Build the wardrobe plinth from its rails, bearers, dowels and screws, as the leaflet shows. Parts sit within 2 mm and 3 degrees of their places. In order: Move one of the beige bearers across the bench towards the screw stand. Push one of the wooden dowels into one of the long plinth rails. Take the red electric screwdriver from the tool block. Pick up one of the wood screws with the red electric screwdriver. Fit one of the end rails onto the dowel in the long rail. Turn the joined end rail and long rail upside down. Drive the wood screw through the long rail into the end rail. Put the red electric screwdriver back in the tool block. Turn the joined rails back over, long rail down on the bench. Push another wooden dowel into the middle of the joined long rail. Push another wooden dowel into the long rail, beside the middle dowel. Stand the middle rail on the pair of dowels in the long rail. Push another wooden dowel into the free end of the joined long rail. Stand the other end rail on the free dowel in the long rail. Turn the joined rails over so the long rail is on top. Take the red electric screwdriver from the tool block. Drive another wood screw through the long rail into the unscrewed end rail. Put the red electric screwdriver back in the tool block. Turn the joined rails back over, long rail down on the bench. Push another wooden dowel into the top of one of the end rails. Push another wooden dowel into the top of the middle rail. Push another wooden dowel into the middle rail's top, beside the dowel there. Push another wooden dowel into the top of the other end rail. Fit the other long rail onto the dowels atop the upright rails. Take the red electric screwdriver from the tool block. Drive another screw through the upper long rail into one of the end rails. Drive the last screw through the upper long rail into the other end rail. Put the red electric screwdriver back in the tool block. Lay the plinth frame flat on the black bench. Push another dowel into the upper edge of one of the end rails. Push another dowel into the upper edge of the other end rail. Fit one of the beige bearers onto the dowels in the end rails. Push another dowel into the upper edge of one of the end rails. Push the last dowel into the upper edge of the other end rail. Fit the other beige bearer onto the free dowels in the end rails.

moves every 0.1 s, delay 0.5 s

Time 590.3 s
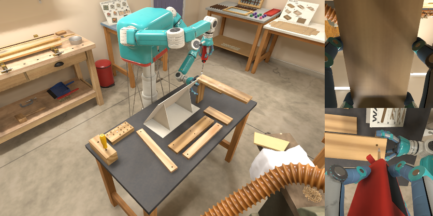C541 R571657572500600501488499599035t500476622i524500622m500525622r475500622e517610524 L574726576572499431549570551107t500560624i561500624m500439624r440500624e567678656

Ri458504465m498454461r545503459 Li438499484m498562484r562499483
Ri458504465m498454461r545503459 Li438499484m498562484r562499483
R500500499i458504465m498454461r545503459 Li438499484m498562484r562499483
R500505497499500499500i458504465m498454461r545503459 Li438499484m498562484r562499483
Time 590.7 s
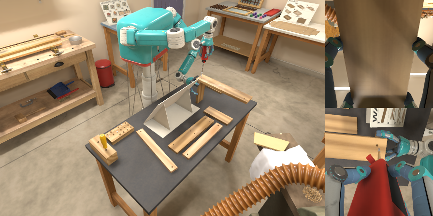C541 R571657572500600501489499599035t500476622i524500622m500525622r475500622e517610524 L574726576572499431549571551107t500560624i561500624m500439624r440500624e567678656

R499509495i458504465m498454461r545503459 Li438499484m498562484r562499483
R499509497i458504465m498454461r545503459 Li438499484m498562484r562499483
R500508499i458504465m498454461r545503459 Li438499484m498562484r562499483
R500507500i458504465m498454461r545503459 Li438499484m498562484r562499483
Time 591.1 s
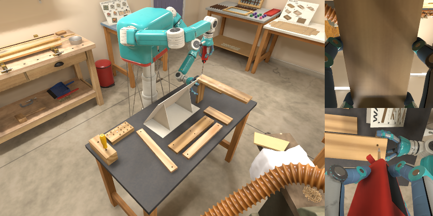C541 R571657572500600501489499599035t500476622i524500622m500525622r475500622e517610524 L574726576572499431549571551107t500560624i561500624m500439624r440500624e567677656

R500506500i458504465m498454461r545503459 Li438499484m498562484r562499483
Ri458504465m498454461r545503459 Li438499484m498562484r562499483
Ri458504465m498454461r545503459 Li438499484m498562484r562499483
Ri458504465m498454461r545503459 Li438499484m498562484r562499483
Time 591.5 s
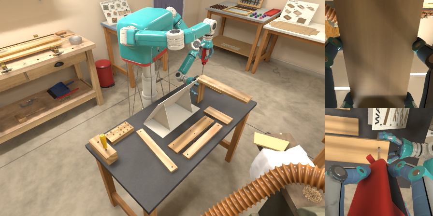C541 R571661570501600501489499599035t500476622i524500622m500525622r475500622e517612523 L574726576572499431549570551107t500560624i561500624m500439624r440500624e567677656

Ri458504465m498454461r545503459 Li438499484m498562484r562499483
R499499500i458504465m498454461r545503459 Li438499484m498562484r562499483
R499502500i458504465m498454461r545503459 Li438499484m498562484r562499483
R500505500i458504465m498454461r545503459 Li438499484m498562484r562499483
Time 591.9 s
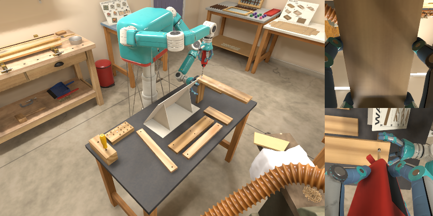C541 R571664570500600501489500599035t500476622i524500622m500525622r475500622e517614523 L574726576572499431549571551107t500560624i561500624m500439624r440500624e567677656

R500506500i458504465m498454461r545503459 Li438499484m498562484r562499483
R500508500i458504465m498454461r545503459 Li438499484m498562484r562499483
R500508500i458504465m498454461r545503459 Li438499484m498562484r562499483
Ri458504465m498454461r545503459 Li438499484m498562484r562499483
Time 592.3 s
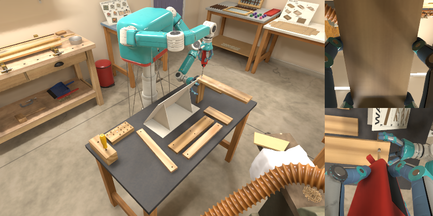C541 R571664570501600501489500599035t500476622i524500622m500525622r475500622e517614523 L574726576572499431549571551107t500560624i561500624m500439624r440500624e567677656

Ri458504465m498454461r545503459 Li438499484m498562484r562499483
Ri458504465m498454461r545503459 Li438499484m498562484r562499483
R500508500i458504465m498454461r545503459 Li438499484m498562484r562499483
R500510500i458504465m498454461r545503459 Li438499484m498562484r562499483
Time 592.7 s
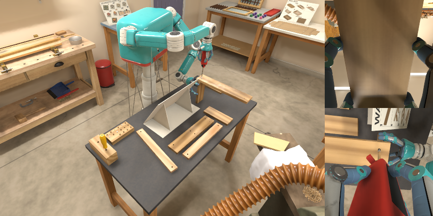C541 R571665570501600501488500599035t500476622i524500622m500525622r475500622e517614523 L574726577572499431549571551107t500560624i561500624m500439624r440500624e567677656

R500512499i458504465m498454461r545503459 Li438499484m497562484r562499483
R501513499t500532477i457500464m500456464r544500464 Li438499484m497562484r562499483
R501514499 Li438499484m497562484r562499483
Li438499484m497562484r562499483
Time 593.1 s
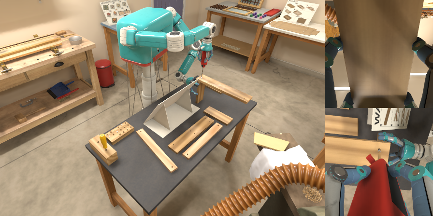C541 R571665570501600500488500599035t500476622i524500622m500525622r475500622e517614523 L574726577572499431549571551107t500560624i561500624m500439624r440500624e567678656

R501514500 Li438499484m497562484r562499483
R501514499 Li438499484m497562484r562499483
R500514499 Li438499484m497562484r562499483
R500514499501501500500 Li438499484m497562484r562499483
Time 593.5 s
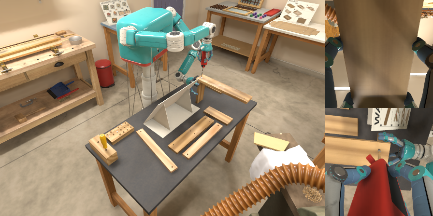C541 R571666570501600500488500599035t500477622i524500622m500525622r475500622e517615523 L574726577572499431549571551107t500560624i561500624m500439624r440500624e567677656

R501514499 Li438499484m497562484r562499483
R501514499 Li438499484m497562484r562499483
R501515500 Li438499484m497562484r562499483
Li438499484m497562484r562499483
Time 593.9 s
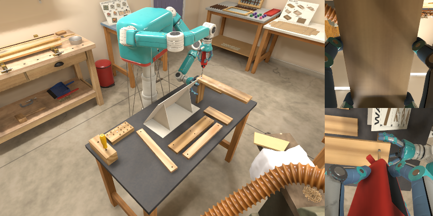C541 R571666570501600500488500599035t500477622i524500622m500525622r475500622e517615523 L574726577572499431549571551107t500560624i561500624m500439624r440500624e567677656

Li438499484m497562484r562499483
R501514499 Li438499484m497562484r562499483
Li438499484m497562484r562499483
R500514499 Li438499484m497562484r562499483
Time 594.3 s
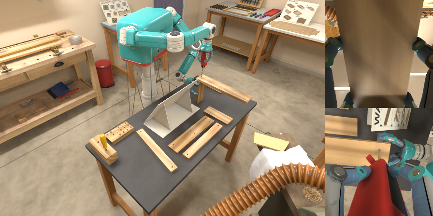C541 R571667570501600500488500599035t500477622i524500622m500525622r475500622e517615523 L574726577572499431549571551107t500560624i561500624m500439624r440500624e567677656

R500515499 Li438499484m497562484r562499483
Li438499484m497562484r562499483
Li438499484m497562484r562499483
R501514499 Li438499484m497562484r562499483
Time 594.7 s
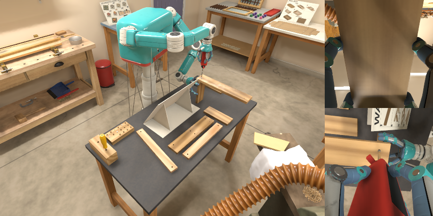C541 R571667570500600500488500599035t500477622i524500622m500525622r475500622e517615523 L574726577572499431549571551107t500560624i561500624m500439624r440500624e567677656

R501514499 Li438499484m497562484r562499483
R501515499 Li438499484m497562484r562499483
Li438499484m497562484r562499483
Li438499484m497562484r562499483
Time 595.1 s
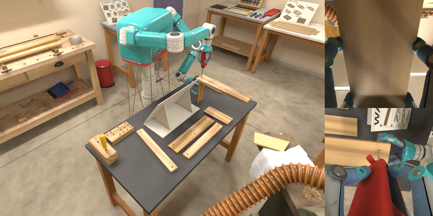C541 R571667570501600500488500599035t500477622i524500622m500525622r475500622e517616523 L574726577572499431549571551107t500560624i561500624m500439624r440500624e567677656

Li438499484m497562484r562499483
R501515500 Li438499484m497562484r562499483
Li438499484m497562484r562499483
Li438499484m497562484r562499483
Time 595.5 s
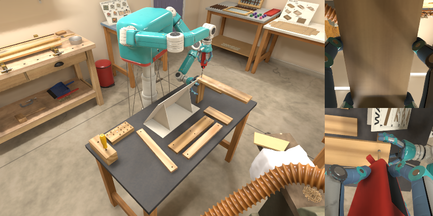C541 R571668570501600500488500599035t500477622i524500622m500525622r475500622e517616523 L574726577572499431549571551107t500560624i561500624m500439624r440500624e567677656

Li438499484m497562484r562499483
R500515499 Li438499484m497562484r562499483
Li438499484m497562484r562499483
Li438499484m497562484r562499483
